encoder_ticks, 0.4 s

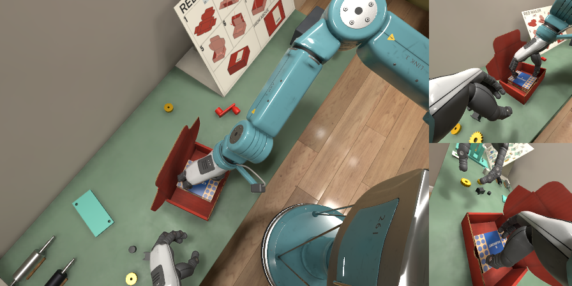R joints 114 20 -117 103 62 -43 63, 528 0 61, -2 -1 -100, 80 61 -2, 57, tips 15 11 124, 21 86 126, 4 80 126. L joints 56 55 -41 115 81 -63 31, 493 157 112, -22 -45 -87, -91 42 1, 31, tips 15 -23 124, 21 -69 126, 4 -69 125. Torso joints 223. Base. Camera 447 112 770, 13 -29 -95, -91 -42 0
3343,2274,720,3221,2751,1561,2767,57,15,11,124,21,86,126,4,80,126,2690,2670,1576,3355,2965,1331,2401,31,15,-23,124,21,-69,126,4,-69,125,223,0,0,2048

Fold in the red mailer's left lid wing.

3336,2230,741,3242,2691,1389,3037,45,15,17,124,21,81,126,4,72,126,2690,2670,1576,3355,2965,1331,2402,25,16,-25,124,21,-68,125,4,-69,125,222,0,0,2048
